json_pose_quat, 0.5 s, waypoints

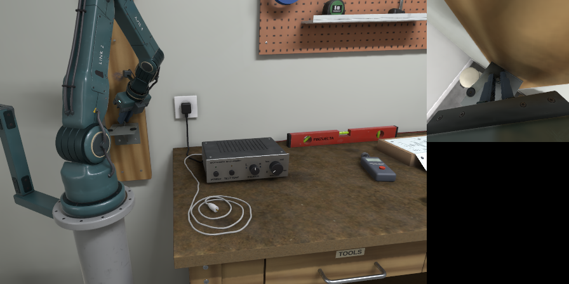R 332 220 1004, 9 64 -76, 99 -14 0, 13. Camera -396 -538 1271, 82 46 -34, 48 -88 -3
{"arm": {"position": [0.332, 0.220, 1.004], "rotation": [0.225, -0.710, -0.614, -0.260], "gripper": 0.013}}

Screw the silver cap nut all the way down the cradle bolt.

{"arm": {"position": [0.332, 0.221, 1.004], "rotation": [0.148, -0.849, -0.402, -0.310], "gripper": 0.008}}
